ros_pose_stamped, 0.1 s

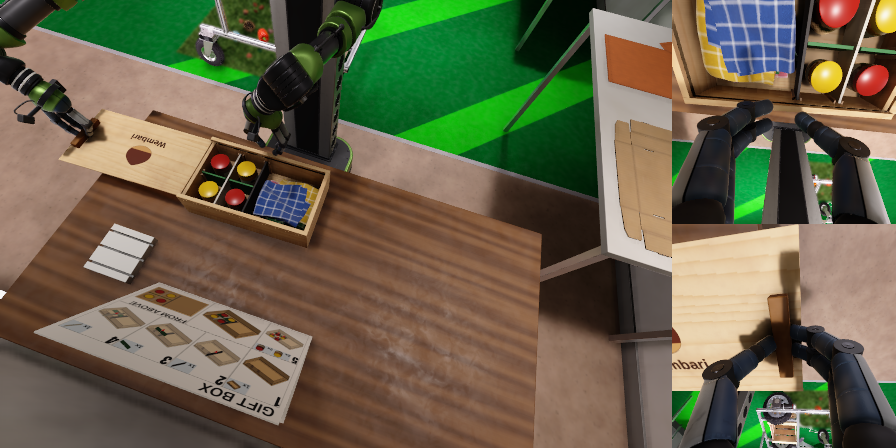R 562 -413 101, -1 6 -100, 5 -100 -7, 11, tips 0 -16 144, 12 13 145, -12 13 146. L 452 108 164, 0 0 -100, 5 -100 0, 23, tips 0 21 145, 12 -20 147, -12 -20 147. Base. Camera 895 403 813, -41 -8 -91, -33 94 7
right_pose: {position: {x: 0.5618, y: -0.4134, z: 0.1007}, orientation: {x: -0.999, y: -0.027, z: 0.006, w: 0.033}}
right_gripper: {position: 0.0114}
right_thumb: {thumb_x: 0.0000, thumb_y: -0.0155, thumb_z: 0.1445}
right_index: {index_x: 0.0115, index_y: 0.0130, index_z: 0.1451}
right_middle: {middle_x: -0.0115, middle_y: 0.0131, middle_z: 0.1457}
left_pose: {position: {x: 0.4523, y: 0.1081, z: 0.1643}, orientation: {x: -1.000, y: -0.024, z: 0.000, w: 0.001}}
left_gripper: {position: 0.0234}
left_thumb: {thumb_x: 0.0000, thumb_y: 0.0206, thumb_z: 0.1452}
left_index: {index_x: 0.0115, index_y: -0.0202, index_z: 0.1466}
left_middle: {middle_x: -0.0115, middle_y: -0.0197, middle_z: 0.1466}
base: {forward: 0.0000, left: 0.0000, turn_left: 0.000}

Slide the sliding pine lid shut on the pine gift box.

right_pose: {position: {x: 0.5612, y: -0.4096, z: 0.1014}, orientation: {x: -0.999, y: -0.027, z: 0.006, w: 0.037}}
right_gripper: {position: 0.0004}
right_thumb: {thumb_x: 0.0000, thumb_y: 0.0164, thumb_z: 0.1255}
right_index: {index_x: 0.0115, index_y: -0.0100, index_z: 0.1333}
right_middle: {middle_x: -0.0115, middle_y: -0.0099, middle_z: 0.1357}
left_pose: {position: {x: 0.4522, y: 0.1080, z: 0.1644}, orientation: {x: -1.000, y: -0.024, z: 0.000, w: 0.000}}
left_gripper: {position: 0.0235}
left_thumb: {thumb_x: 0.0000, thumb_y: 0.0209, thumb_z: 0.1455}
left_index: {index_x: 0.0115, index_y: -0.0203, index_z: 0.1466}
left_middle: {middle_x: -0.0115, middle_y: -0.0198, middle_z: 0.1465}
base: {forward: -0.0001, left: -0.0001, turn_left: 0.000}
